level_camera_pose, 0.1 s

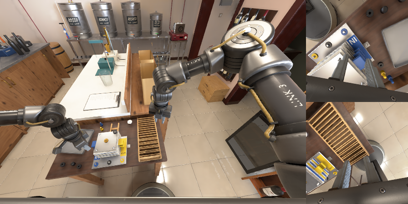R 37 496 333, 0 100 0, 97 0 -26, 30. L -400 623 237, 0 100 0, -74 1 68, 37. Base. Head 0 46. Camera 1617, 0 72 70, 100 0 0
R509624333500600500597500474030 L400656309500600500426501568037 B500500500 E500500

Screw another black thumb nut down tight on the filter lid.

L392662303501600500403501524037
